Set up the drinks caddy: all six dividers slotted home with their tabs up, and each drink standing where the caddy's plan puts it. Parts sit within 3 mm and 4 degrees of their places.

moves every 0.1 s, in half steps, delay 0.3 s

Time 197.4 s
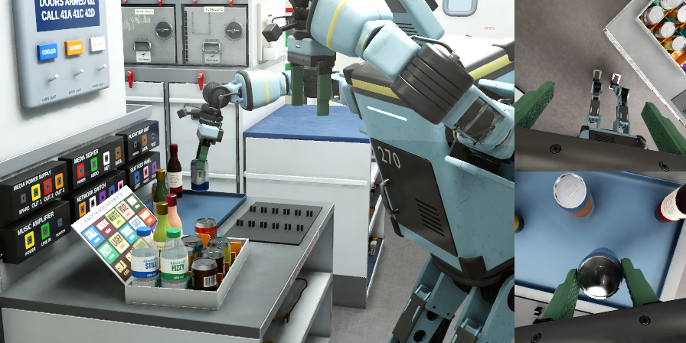C514 R454626758474597496481500598051e542566783 L522554578499600501467499594110e566536525

R507482396498490499500
R507482396500488500500
R509482397500488500500e455510478
R508482399500488500500e450506471
R507482396500488500500
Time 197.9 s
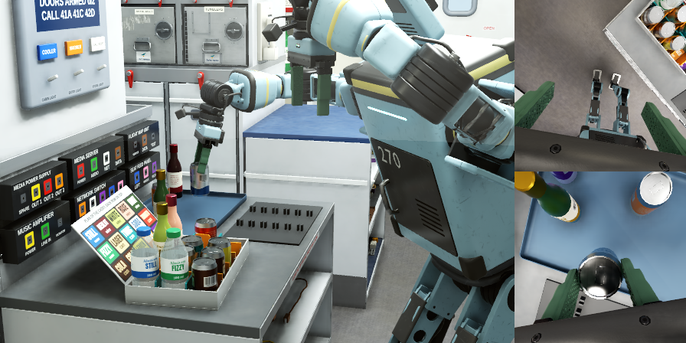C514 R456622729475597493471500596051e532569778 L522554578499600500467499594110e566536525

R509484395500488500500
R509482397500488500500
R508482399500490500500
R507482396497490501500
R507482396497488501500
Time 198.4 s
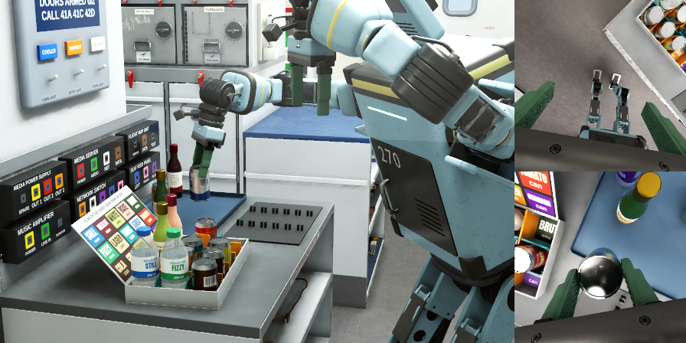C514 R459617700476597490460500592051e517572768 L522554578499600500467499594110e566536525

R508482399500488500500e444498432
R508482399500488500500e447494427
R507482396500488500500e449496419
R508488399500490500500e454498417
R509506411499492502500
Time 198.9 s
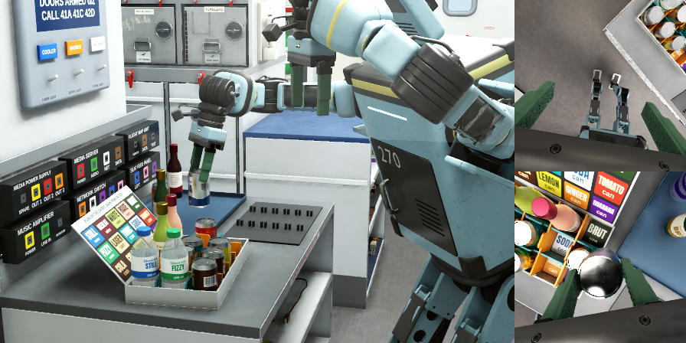C514 R461612672477597487451500587051e501573749 L522554578499600500467499594110e566536525

R506528429499492502500
R503536459
R501532485498498499500
R501518498
hold
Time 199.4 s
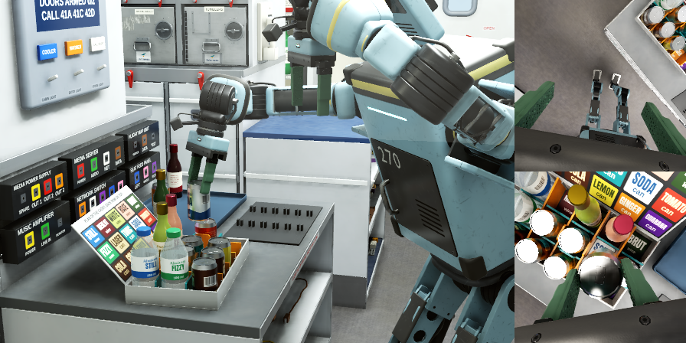C514 R463616650478597486444500583051e493575732 L522554577499600501467499594110e566536525

hold
hold
R498518499502500501500
R496538498
R498550499
R500550500
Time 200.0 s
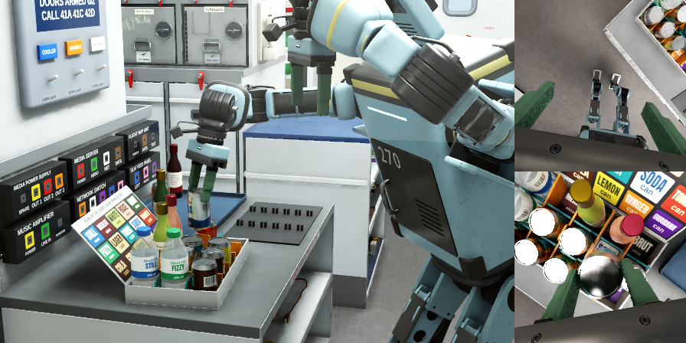C514 R463619650478596485444500583051e493577732 L522554578499600501467499594110e566536525

R500556500
R502558501
R502548501
R500538500
R500528500
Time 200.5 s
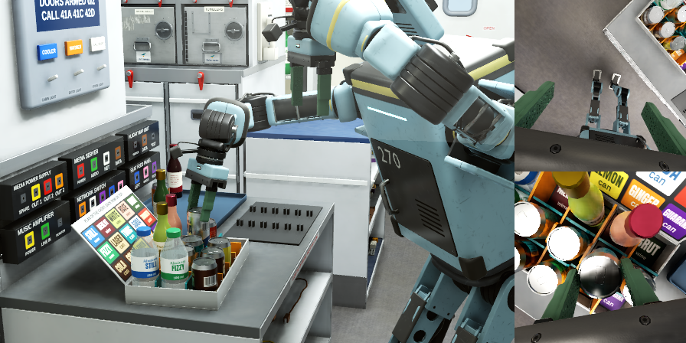C514 R462634650478597486444499583051e494584732 L522554578499600501467499594110e566536525

R500518500
hold
hold
R500500500
hold
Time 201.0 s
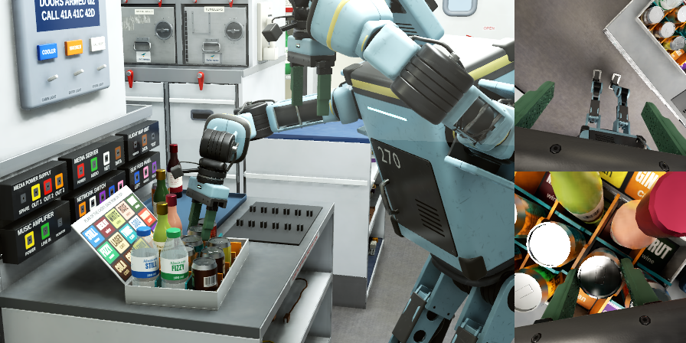C514 R462642650478596486444499583051e495587732 L522554578499600501467499594110e566536525

R500500500501500498511
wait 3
R499498502
R500486500
R499468502e496478503
R496444509500502500500
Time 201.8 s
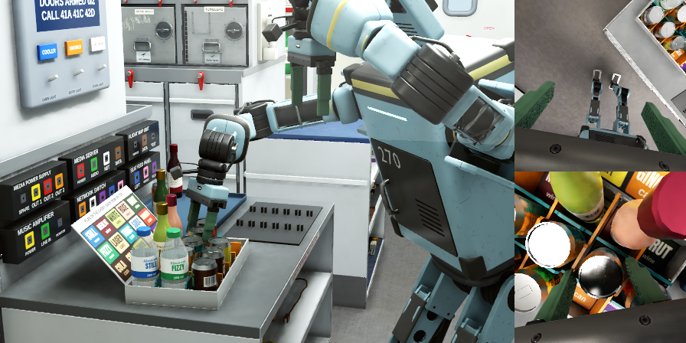C514 R462642650479597486444500583062e495587732 L522554578499600501467499594110e566536525

R490428524500506500500
R476438553500512500500
R463454580500518500495
R457462591500522500500
R457466592500522500495
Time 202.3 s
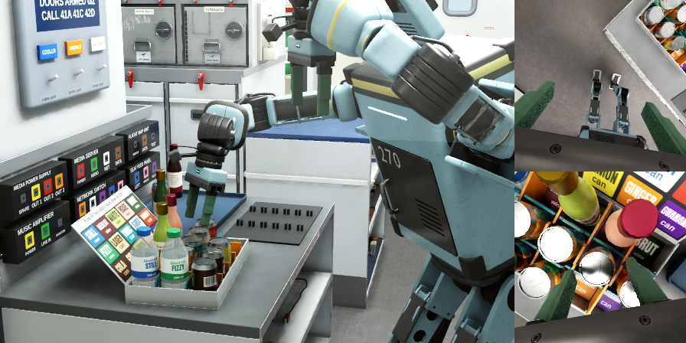C514 R460629654478597487447500585062e495580736 L522554577499600501467499594110e566536525

R457466592500522500500
R458466593500522500495
R458468593500520500500
R456468594501520498494e522478533
R457466592501522498500
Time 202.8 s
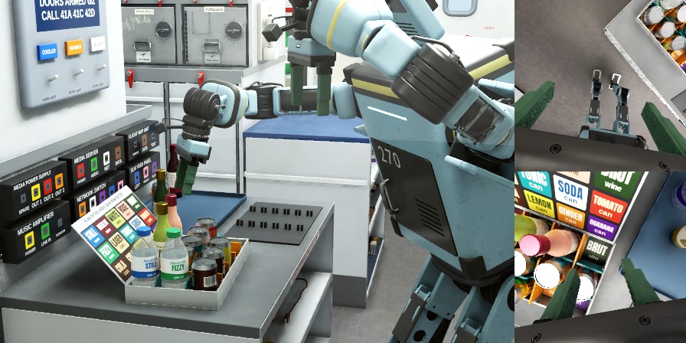C514 R450620676476597491463500593053e501576748 L522554578499600501467499594110e566536525

R457466592500522500500
R459468587500520500500
R464472578500518500500
R475490555502512501500
R488508530502508501500
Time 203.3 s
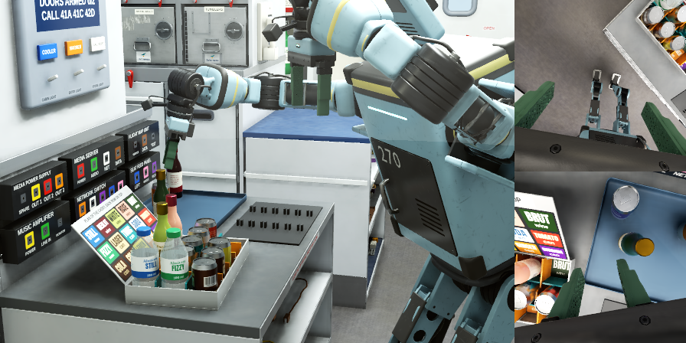C514 R437610705476597496485500599042e507571757 L522554578499600501467499594110e566536525

R494508513
hold
hold
hold
hold
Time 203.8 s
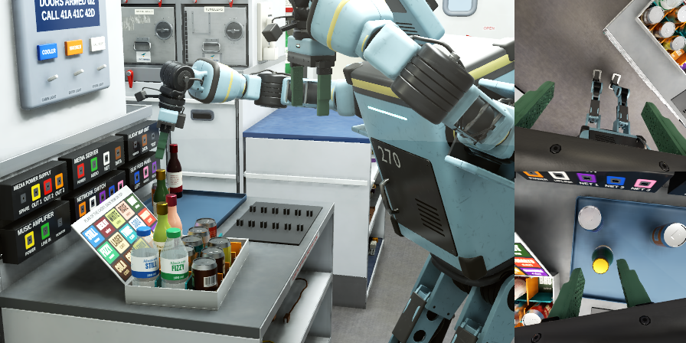C514 R432608715475597498493500600042e508570759 L522554578499600501467499594110e566536525

R501510498
R499522497
R499538497499500502500
R500550496
R499552497
R498546499
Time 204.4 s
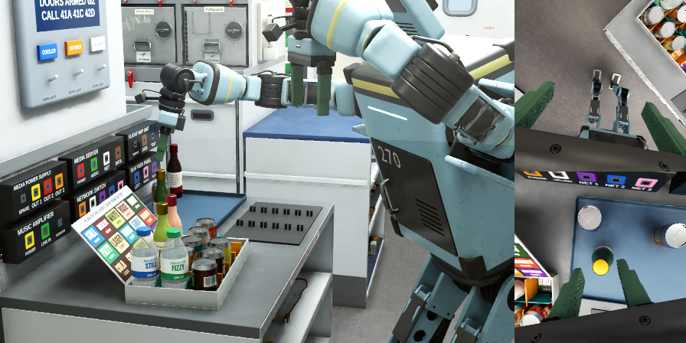C514 R432611715475597498493500600042e508572759 L522554578499600501467499594110e566536525

R500536500
R502524501
R500512500
hold
hold
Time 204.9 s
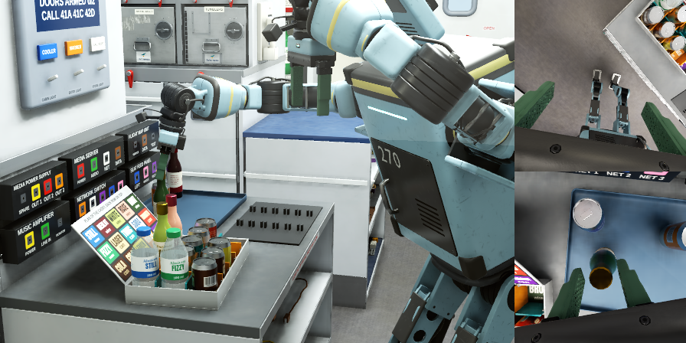C514 R432623715474597498493500600042e509575759 L522554578499600501467499594110e566536525

R500500500500498500495
hold
R500500500500500500495
hold
R500500500500500500495
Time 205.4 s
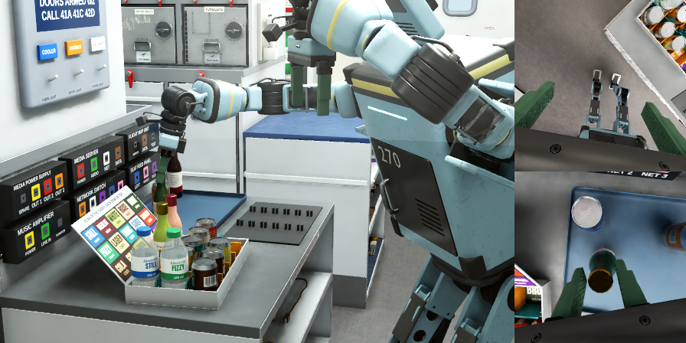C514 R432624715474597498492500600037e509576759 L522554578499600501467499594110e566536525

hold
R500500500500500500495
hold
R500500500500500500495
hold
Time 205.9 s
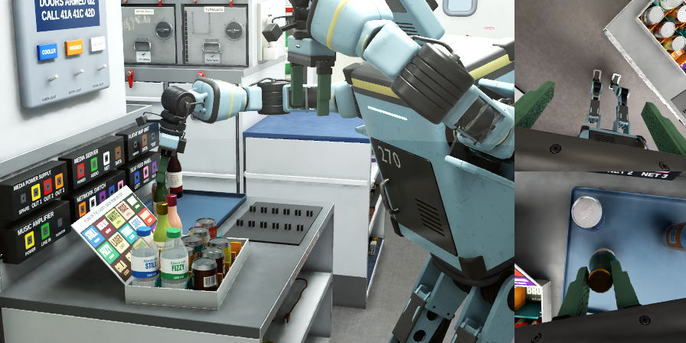C514 R432624715474597498492500600024e509576759 L522554578499600501467499594110e566536525

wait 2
R500486500
R500472500
R500448500
R502430496e496474498
R508420479499494502500e492470494
R516426459500486500500
R527448433500478500500
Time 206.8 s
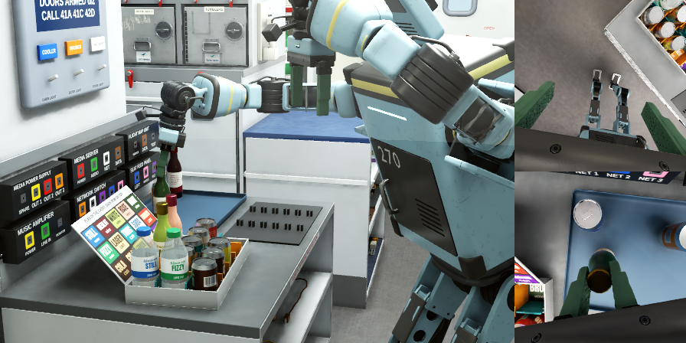C514 R432617715474597498493500600024e509572759 L522554578499600501467499594110e566536525

R531468415499472502500
R535482408500470500500
R536484409500470500500
R536484409500470500500
R535484410500472500500
